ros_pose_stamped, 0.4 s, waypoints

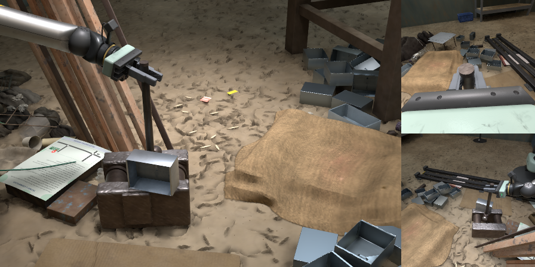R 580 -391 413, -17 -93 -32, -98 17 1, 21. Base. Camera -538 -801 951, 83 22 -51, 24 -97 -2
pose: {position: {x: 0.5796, y: -0.3906, z: 0.4134}, orientation: {x: 0.523, y: -0.620, z: 0.374, w: 0.450}}
gripper: {position: 0.0213}
base: {forward: 0.0000, left: 0.0000, turn_left: 0.000}

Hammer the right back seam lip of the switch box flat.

pose: {position: {x: 0.5930, y: -0.3596, z: 0.4195}, orientation: {x: 0.525, y: -0.619, z: 0.375, w: 0.448}}
gripper: {position: 0.0000}
base: {forward: 0.0000, left: 0.0007, turn_left: 0.000}
